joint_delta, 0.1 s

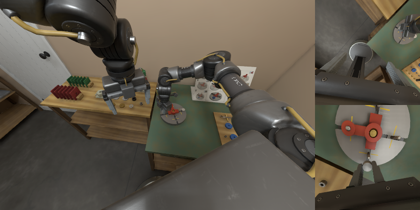R joints 87 31 -110 92 -69 -3 47, 532 -255 69, -1 0 -100, -97 -23 1, 24. L joints 138 -5 -107 106 -54 40 -153, 385 -44 389, 0 0 -100, 0 -100 0, 110. Torso joints 781. Base. Camera 122 -30 674, 60 -26 -76, -40 -92 0

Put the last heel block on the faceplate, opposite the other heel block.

R479494496483517485489476 L500501501502500499501500 B500500500
